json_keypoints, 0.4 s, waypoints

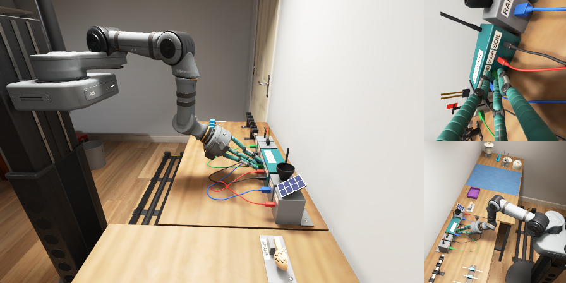R 707 -8 62, 85 1 -53, -24 -88 -42, 19. Base. Camera 578 -666 457, -4 90 -42, 100 5 -1
{"arm": {"points": [604.9, -9.7, 125.4, 711.8, 8.9, 70.5, 702.3, -25.1, 54.3]}, "base": [0.0, 0.0, 0.000]}

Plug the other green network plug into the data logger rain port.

{"arm": {"points": [602.3, -9.7, 122.0, 708.1, 0.6, 65.4, 703.4, -17.0, 57.0]}, "base": [0.0, -0.1, 0.000]}
